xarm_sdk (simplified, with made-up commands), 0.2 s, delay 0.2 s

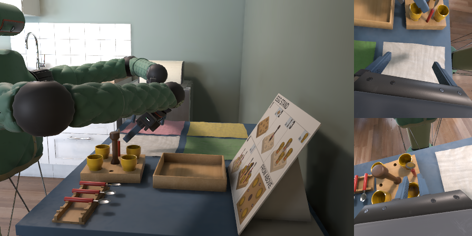R 581 -7 102, -69 -12 -71, -15 99 -1, 24. L 591 183 117, -2 -57 -82, -100 4 0, 109. Base. Camera 976 -1058 419, -20 95 -22, 98 21 2
right.set_servo_cartesian([581.4, -7.2, 101.7, -178.8, -44.8, -172.1])
right.set_gripper_position(185)
left.set_servo_cartesian([591.2, 182.7, 117.2, -180.0, -35.1, -92.1])
left.set_gripper_position(842)
base.move(0.0, 0.0, 0.0)

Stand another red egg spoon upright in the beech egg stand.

right.set_servo_cartesian([608.7, -28.8, 127.0, -166.2, -43.0, -190.1])
left.set_servo_cartesian([591.5, 182.2, 118.8, -179.9, -35.1, -92.2])
